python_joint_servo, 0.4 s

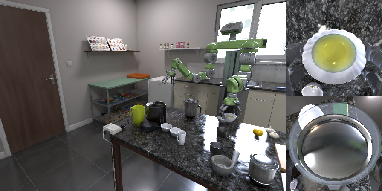R joints 21 0 59 76 117 152 -93, 545 -369 292, 32 -12 -94, -94 -18 -30, 126, tips 18 -77 145, 18 79 143, -18 80 143, -18 -78 144. L joints 22 16 51 42 128 137 -105, 563 391 177, 0 1 -100, 85 -52 0, 75, tips 19 48 147, 18 -44 147, -18 -44 147, -18 44 146. Torso joints 741. Base. Camera 1585 983 628, -45 -85 -27, -88 47 -1
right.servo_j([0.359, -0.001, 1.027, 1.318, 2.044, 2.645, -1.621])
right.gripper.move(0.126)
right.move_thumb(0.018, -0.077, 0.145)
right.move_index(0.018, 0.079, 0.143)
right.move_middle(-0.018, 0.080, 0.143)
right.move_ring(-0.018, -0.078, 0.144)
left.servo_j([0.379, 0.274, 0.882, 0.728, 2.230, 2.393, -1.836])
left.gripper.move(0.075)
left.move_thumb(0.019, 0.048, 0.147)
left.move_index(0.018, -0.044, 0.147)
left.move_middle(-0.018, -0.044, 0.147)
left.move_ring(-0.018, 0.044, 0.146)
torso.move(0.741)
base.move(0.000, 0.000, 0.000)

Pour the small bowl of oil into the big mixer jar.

right.servo_j([0.360, -0.001, 1.027, 1.318, 2.044, 2.645, -1.622])
right.gripper.move(0.125)
right.move_thumb(0.017, -0.042, 0.151)
right.move_index(0.019, 0.039, 0.152)
right.move_middle(-0.017, 0.038, 0.152)
right.move_ring(-0.017, -0.048, 0.151)
left.servo_j([0.179, 0.234, 1.005, 0.711, 2.127, 2.541, -1.810])
left.gripper.move(0.061)
left.move_thumb(0.018, 0.036, 0.146)
left.move_index(0.018, -0.025, 0.145)
left.move_middle(-0.018, -0.025, 0.144)
left.move_ring(-0.018, 0.027, 0.144)
